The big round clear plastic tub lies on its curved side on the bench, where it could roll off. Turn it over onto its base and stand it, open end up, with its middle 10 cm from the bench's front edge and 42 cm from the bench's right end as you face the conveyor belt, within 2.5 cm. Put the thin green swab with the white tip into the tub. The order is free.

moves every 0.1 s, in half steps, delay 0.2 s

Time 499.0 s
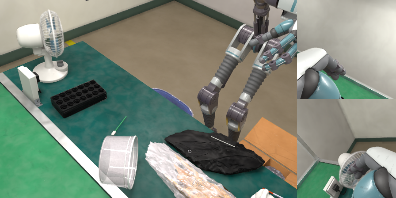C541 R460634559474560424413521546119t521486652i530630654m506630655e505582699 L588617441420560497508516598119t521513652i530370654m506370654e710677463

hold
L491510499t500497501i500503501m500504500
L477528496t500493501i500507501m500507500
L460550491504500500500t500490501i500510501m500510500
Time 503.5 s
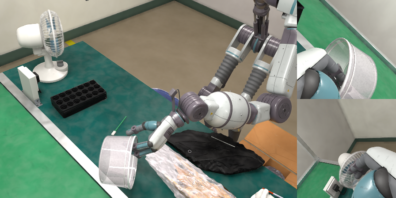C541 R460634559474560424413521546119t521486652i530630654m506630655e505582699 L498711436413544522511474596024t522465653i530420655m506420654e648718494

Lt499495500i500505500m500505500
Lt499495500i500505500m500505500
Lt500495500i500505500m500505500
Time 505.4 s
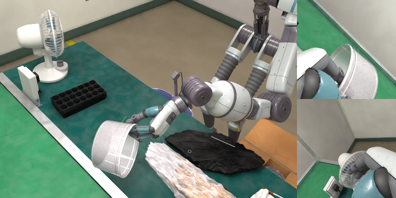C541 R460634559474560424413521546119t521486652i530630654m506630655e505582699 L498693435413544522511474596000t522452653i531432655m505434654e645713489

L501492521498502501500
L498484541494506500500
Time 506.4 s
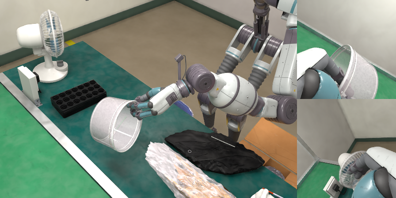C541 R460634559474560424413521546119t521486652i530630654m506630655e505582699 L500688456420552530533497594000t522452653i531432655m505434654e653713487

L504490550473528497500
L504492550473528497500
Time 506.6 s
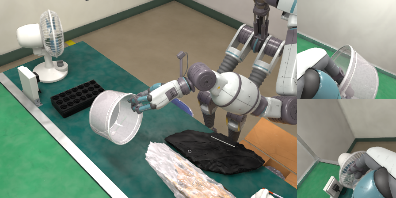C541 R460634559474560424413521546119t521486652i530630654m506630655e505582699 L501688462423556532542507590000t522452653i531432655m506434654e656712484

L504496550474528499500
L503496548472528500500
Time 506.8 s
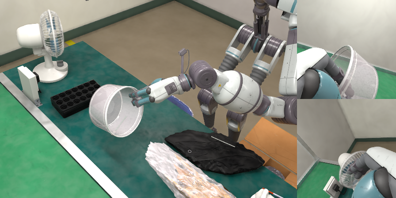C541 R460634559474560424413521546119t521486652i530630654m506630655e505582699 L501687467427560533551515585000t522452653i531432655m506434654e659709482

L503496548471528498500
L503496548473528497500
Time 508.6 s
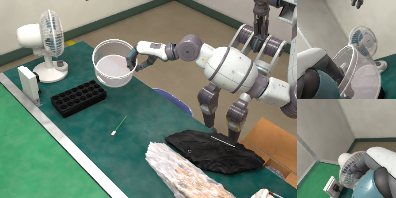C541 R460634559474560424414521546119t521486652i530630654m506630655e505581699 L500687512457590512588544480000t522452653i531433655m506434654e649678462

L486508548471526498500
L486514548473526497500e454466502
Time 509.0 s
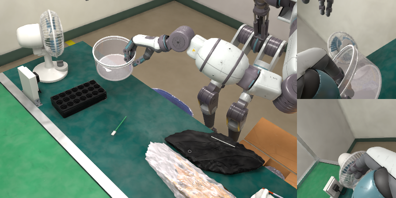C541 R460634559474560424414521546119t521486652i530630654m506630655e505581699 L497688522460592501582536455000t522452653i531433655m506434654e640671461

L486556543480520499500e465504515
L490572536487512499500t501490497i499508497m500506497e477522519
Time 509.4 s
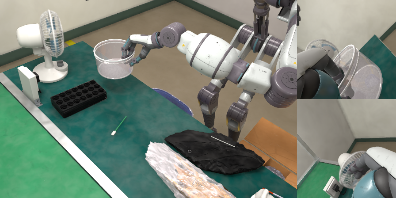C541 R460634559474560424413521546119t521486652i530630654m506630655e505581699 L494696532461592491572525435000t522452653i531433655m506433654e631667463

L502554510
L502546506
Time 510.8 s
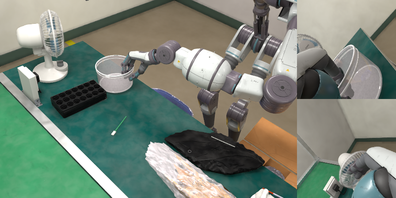C541 R460634559474560424413521546119t521486652i530630654m506630655e505582699 L494719536461592490571523433000t522452653i530434654m506434654e632679468

L500512500
L500512500
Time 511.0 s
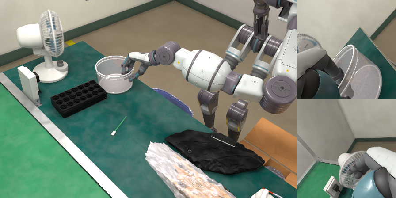C541 R460634559474560424413521546119t521486652i530630654m506630655e505582699 L494720536461592490571523433000t522452653i530433654m506434654e632679468

L500512500
L500512500
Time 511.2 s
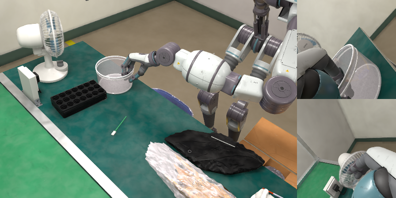C541 R460634559474560424413521546119t521486652i530630654m506630655e505582699 L494721536461592490571523433000t522452653i530433654m506434654e632680469

L500500500
hold
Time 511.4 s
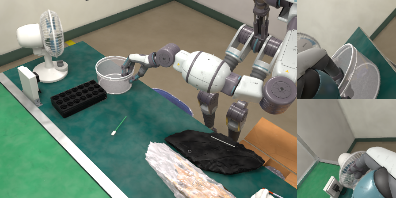C541 R460634559474560424413521546119t521486652i530630654m506630655e505582699 L494722536461592490571523433000t522452653i530434654m506434654e632681469

hold
hold
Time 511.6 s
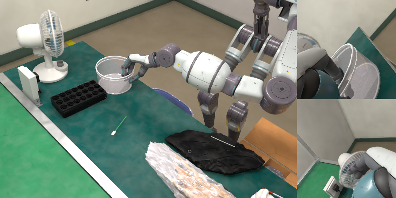C541 R460634559474560424413521546119t521486652i530630654m506630655e505582699 L494722536461592490571523433000t522452653i530433654m506434654e632681469

hold
Lt502490497m501506496
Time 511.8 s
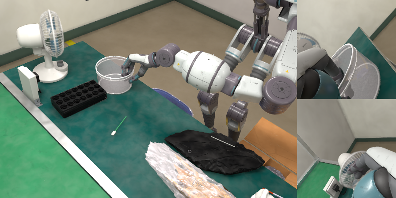C541 R460634559474560424413521546119t521486652i530630654m506630655e505582699 L494722536461592490571523433000t522452653i530433654m506434654e632681469

hold
L499498498
Lt501493498i499506498m500504498
Lt500498500i500502500m500501500
Lt500501500i500499500m500499500
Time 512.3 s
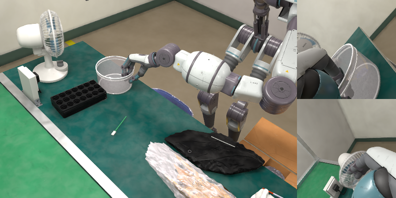C541 R460634559474560424413521546119t521486652i530630654m506630655e505582699 L494722536461592490571523433000t522452653i530433654m506434653e632681469

hold
Lt500501499i500499499
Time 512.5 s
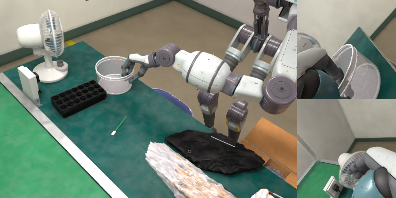C541 R460634559474560424413521546119t521486652i530630654m506630655e505582699 L494722536461592490571523433000t522453653i530433655m506434654e632680469

Li500499500m500499500
Lt500503500i500496500m500496500
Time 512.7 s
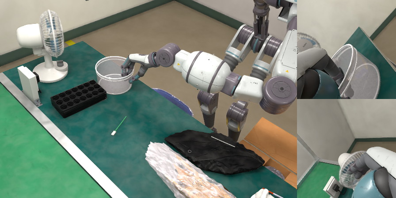C541 R460634559474560424413521546119t521486652i530630654m506630655e505582699 L494722536461592490571523433001t522454653i530432655m506433654e632680469

Lt500508500i500492500m500492500
Lt500510501i500489500m500489501
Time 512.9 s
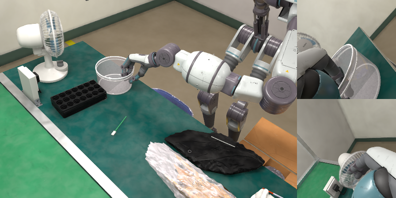C541 R460634559474560424413521546119t521486652i530630654m506630655e505582699 L494722536461592490571523433002t522455653i530432654m506433654e632680469

Lt500508500i500491500m500490500
Lm499494500
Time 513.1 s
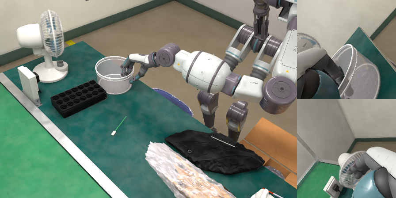C541 R460634559474560424413521546119t521486652i530630654m506630655e505582699 L494722536461592490571523433008t522457653i530428654m506429654e632680469

Lt500502500
L501496502i500499500
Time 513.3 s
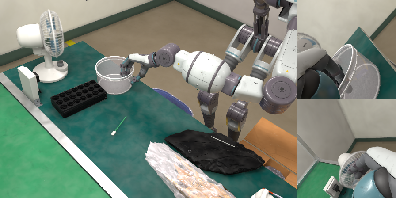C541 R460634559474560424413521546119t521486652i530630654m506630655e505582699 L494722536461592490571523433022t522464653i530421655m506422654e632680469

L503482503t500504500i500496500m500496500
L507466506t500505500i500495500m500494500
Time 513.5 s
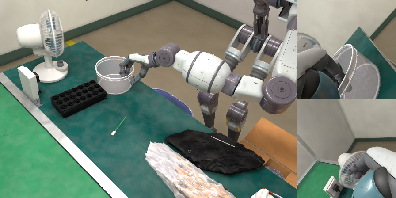C541 R460634559474560424413521546119t521486652i530630654m506630655e505582699 L494722536461592490571523433025t522465653i530419654m506419654e632680469

L508448510
L510438511
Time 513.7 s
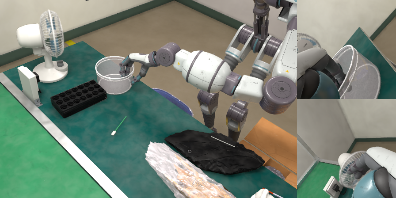C541 R460634559474560424413521546119t521486652i530630654m506630655e505582699 L494720536461592490571523433027t522466653i530418654m505419654e632680469

L510436511i500499500
L510444509
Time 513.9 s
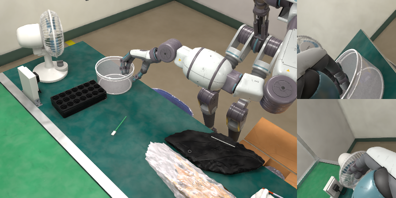C541 R460634559474560424413521546119t521486652i530630654m506630655e505582699 L495715537461592490571523433035t521470653i530415655m505414654e632678468

L507458508
L504468505e495478491
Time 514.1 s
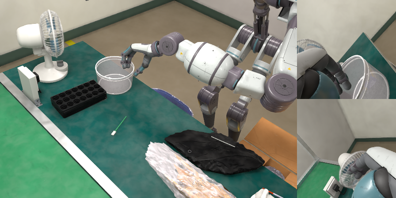C541 R460634559474560424413521546119t521486652i530630654m506630655e505582699 L496708538461592490571523433036t521470653i530414655m505413654e631675467

L501484502
hold
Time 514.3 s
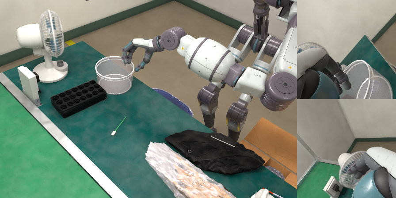C541 R460634559474560424413521546119t521486652i530630654m506630655e505582699 L497703539461592490571523433036t521470653i530414655m505413654e631673466

L500500500
hold
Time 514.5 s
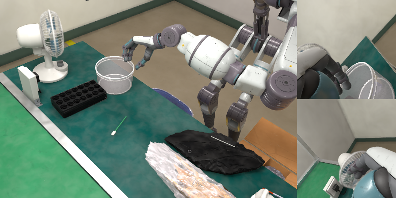C541 R460634559474560424413521546119t521486652i530630654m506630655e505582699 L497701539461592490571523433036t521470653i530414655m505413654e630671465

Li500499500
Lt500506502i499492502m501506497
Lt500519503i497479503m501520483
Lt500529501i494465500m502532458
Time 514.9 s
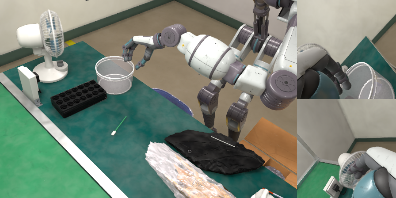C541 R460634559474560424413521546119t521486652i530630654m506630655e505582699 L497701539461592490571523433036t521470653i530414655m505413654e630671465

Lt501531498i493467496m502523453
Lt500527496i494478495m502511460
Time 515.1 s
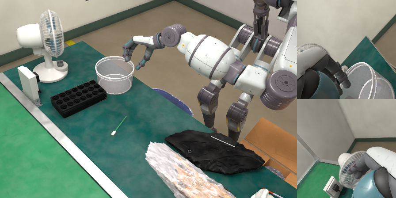C541 R460634559474560424413521546119t521486652i530630654m506630655e505582699 L497701539461592490571523433044t521477655i529405657m506422649e630671465

Li497491497m501503482
Lt500508498i499497499m500502492
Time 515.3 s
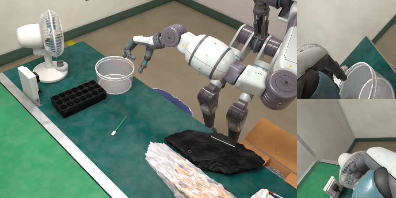C541 R460634559474560424413521546119t521486652i530630654m506630655e505582699 L497701539461592490571523433065t521497655i524380656m508444615e630671465

Lm500500496
Lm500499497
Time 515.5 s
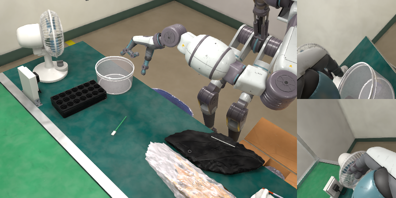C541 R460634559474560424413521546119t521486652i530630654m506630655e505582699 L497701539461592490571523433083t521512652i522371653m508446597e630671465

hold
L499500496t500493502i500502501
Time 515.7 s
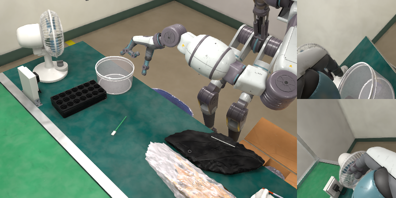C541 R460634559474560424413521546119t521486652i530630654m506630655e505582699 L497701539461592490571523433085t521514652i522370653m508446594e630671465

L496496478t500489502i500505502
L490492457501498497500t500487501i500508502
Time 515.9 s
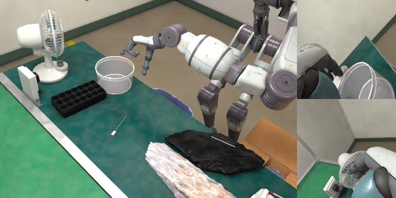C541 R460634559474560424413521546119t521486652i530630654m506630655e505582699 L497701539461592490571523433085t522514652i522370653m508446593e630671465

L485492431505494492500t500488500i500510501
L480498411508492488500t500490499i500510500
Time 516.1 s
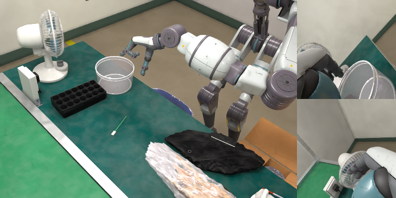C541 R460634559474560424413521546119t521486652i530630654m506630655e505582699 L497700536461592490571523433075t522506654i522374654m508446593e631671465

L478504400508490486500t500490500i500510500
L477510398509488484500t500491499i500510500
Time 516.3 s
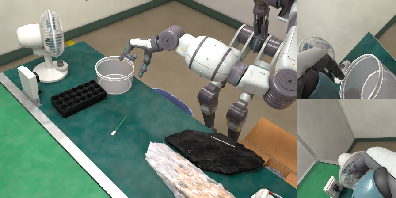C541 R460634559474560424413521546119t521486652i530630654m506630655e505582699 L495700528465593491574522436064t522498653i522381655m508446593e631669463

L478514400509486484500t500491495i500511499e494480496
L478524401509486484500t501489487i500511493e491486499
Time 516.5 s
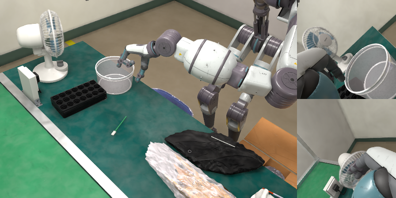C541 R460634559474560424413521546119t521486652i530630654m506630655e505582699 L493701517470595493577519439055t522492653i522387655m508446593e632667462

L478538406509486484500t502489482i501510487e485496506
L478552412509486484500i502509484e481506511
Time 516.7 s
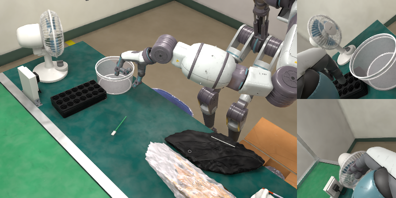C541 R460634559474560424413521546119t521486652i530630654m506630655e505582699 L491702507477597495581517444045t522486650i522395654m508446593e631665462

L479566420509486484500t501494492i503509487e478512515
L482576430508488486500t500493497i502509493e477518517
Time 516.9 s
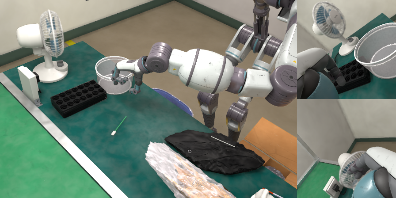C541 R460634559474560424413521546119t521486652i530630654m506630655e505582699 L489707497483599498585514449033t524478638i523403645m508446593e630664463

L488580445507490489500t500490499i501510498
L490574455504492492500i501505500
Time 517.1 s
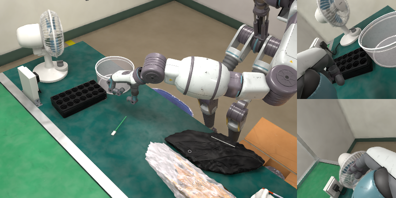C541 R460634559474560424413521546119t521486652i530630654m506630655e505582699 L487714489489599501588510454027t524475634i524409636m508446593e627665464

L492564467i500505500
L495552474t501500500i500504500
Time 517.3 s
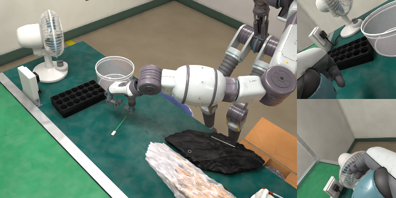C541 R460634559474560424413521546119t521486652i530630654m506630655e505582699 L486723483493600503590508457018t524469633i525415635m508446593e625668466

L497542480t500501500
L496530484t500499500i500502500
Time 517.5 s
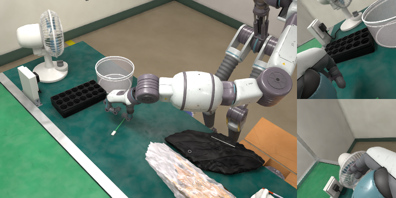C541 R460634559474560424413521546119t521486652i530630654m506630655e505582699 L485729480494600504590507457015t524466633i525417635m508446593e623671469

L497516492t500501499i500501499
L499506498t500498499i500503499m500500498
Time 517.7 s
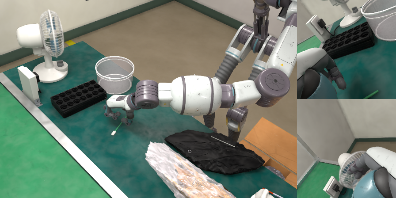C541 R460634559474560424413521546119t521486652i530630654m506630655e505582699 L484733478493600503590507457014t524467634i526419636m508446593e622673470

Lt500499500i500500499m500499500
L502500499t500499500i500501500
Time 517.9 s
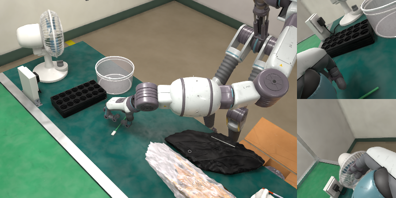C541 R460634559474560424413521546119t521486652i530630654m506630655e505582699 L484735477493600503590507457013t524467633i526420635m508446593e621674471

Lt500497499i500502499m500500498
L502504499499498498500t500499500i500499501m500501500
L504508500m500500501
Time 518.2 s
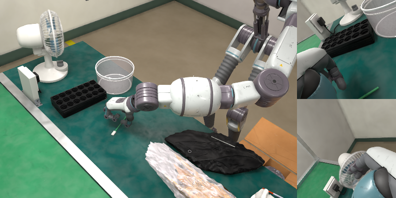C541 R460634559474560424413521546119t521486652i530630654m506630655e505582699 L484735477493600503590507457012t524465633i526420635m508445593e622674471

L505510502
L504510500502498499500t500499500i500502500
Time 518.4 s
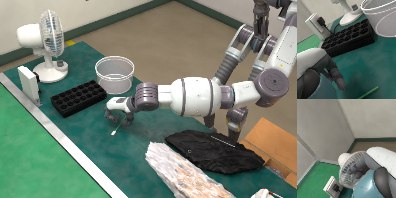C541 R460634559474560424413521546119t521486652i530630654m506630655e505582699 L485735477494600503591507458010t524464632i526421634m508446591e622674471

L504508500i500502499
L502508499t500497499i500504498m500500498
